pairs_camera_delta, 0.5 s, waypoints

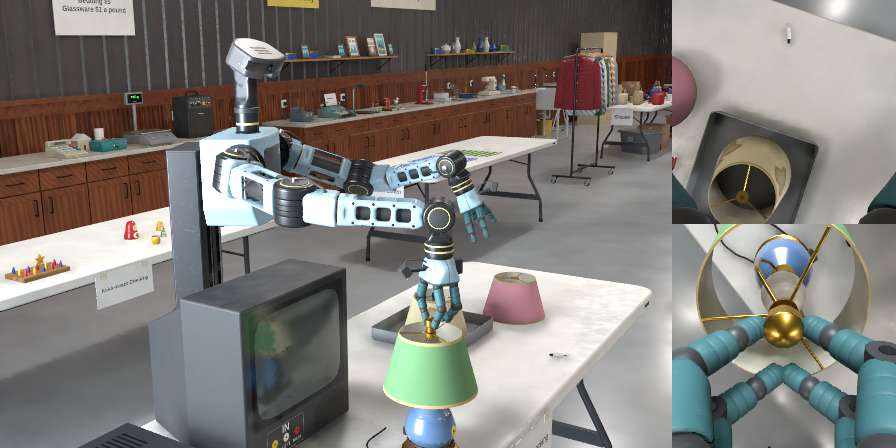R 214 196 1631, 2 97 22, -39 -20 90, 20, tips 19 -18 131, 19 18 131, -19 5 127, -19 -7 127. L 422 29 2192, 45 89 6, -29 22 -93, 112, tips 19 94 113, 19 -94 113, -19 -94 113, -19 93 114. Base. Camera 857, -2 -98 -22

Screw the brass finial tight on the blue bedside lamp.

R: position x=-6 y=+5 z=-21 rotation rx=+1.4 ry=+76.4 rz=+17.3 grip=-15 thumb thumb_x=+0 thumb_y=+15 thumb_z=-6 index index_x=+0 index_y=-23 index_z=-10 middle middle_x=+0 middle_y=-10 middle_z=-5 ring ring_x=+0 ring_y=+11 ring_z=-6 | L: position x=+0 y=+0 z=+0 rotation rx=+0.2 ry=+0.8 rz=+0.1 thumb thumb_x=+0 thumb_y=+0 thumb_z=-1 index index_x=+0 index_y=-1 index_z=+0 middle middle_x=+0 middle_y=-1 middle_z=-1 ring ring_x=+0 ring_y=+1 ring_z=-1 | base forward=+0 left=+0 turn_left=+0.0
